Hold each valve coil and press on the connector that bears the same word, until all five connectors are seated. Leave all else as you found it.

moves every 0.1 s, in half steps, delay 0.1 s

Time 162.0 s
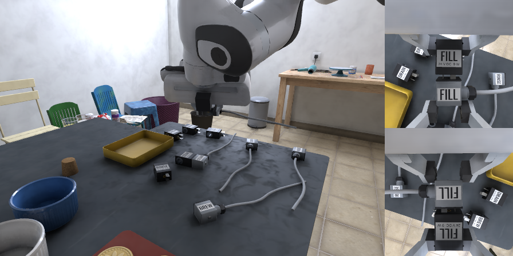C520 R512544410493595470402500522029e628457413 L508544393510589545598500479027e534438280

R495500472493496501490 L508498517506500497500
R496500469493496501490
R497502470493496501490 L508498514506500500500
R498500480497496500500 L505496509504500502500
R499502484 L503496503500500500500
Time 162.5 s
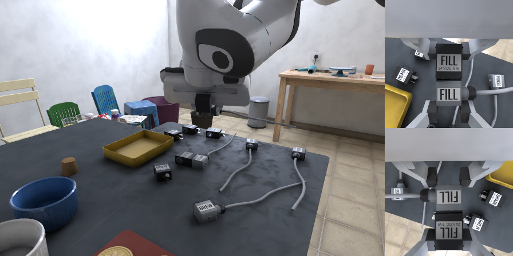C520 R512544409492594466402500522030e629458414 L508544393511587549598500479027e532438280

R499502490500498500500 L501498499499500501500
R500502497501500499500 L500498497499500501500
R501502501 L502498496
L499498496
R503502506 L500498497
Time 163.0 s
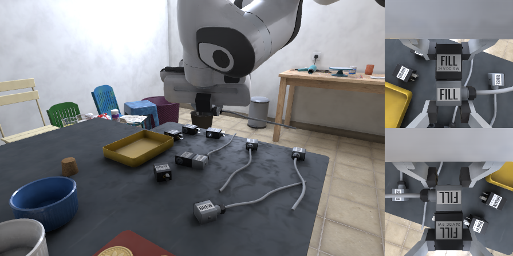C520 R512543408493594466402500521030e629457414 L508543392510588547598500479027e533437279

hold
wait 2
R501502507503500500500
R500502506
R500502503501500499500 L500498500
L500498500499500501511
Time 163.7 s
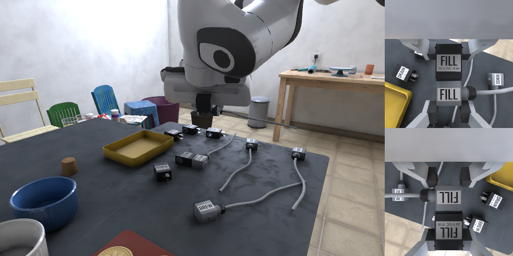C520 R511543408493594467402500521030e628457413 L508543393510588547598500479027e533437279

hold
L500498500
hold
hold
hold
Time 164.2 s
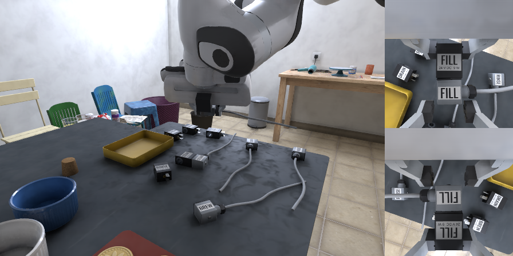C520 R512544408493594467402500521030e628458413 L508543393510588547598500479038e533437280

R501498501 L499500496
R501498507 L499498490
R500498508500494500500 L496496481
R496500504500486500500 L497496476
R486500494500474500500 L496496469500498500500
